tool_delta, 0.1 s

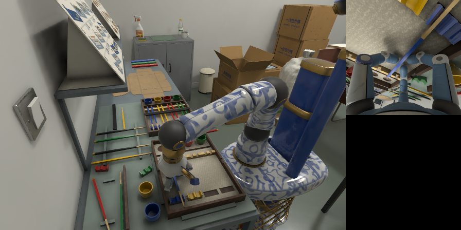R -2 541 442, -1 96 27, -97 6 -24, 20, tips 0 -20 132, 15 9 132, -14 9 132. Base. Camera 569, 0 54 84, 100 0 0

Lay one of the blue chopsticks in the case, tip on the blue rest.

R500500500500500500501t500502500i501500500m499500500
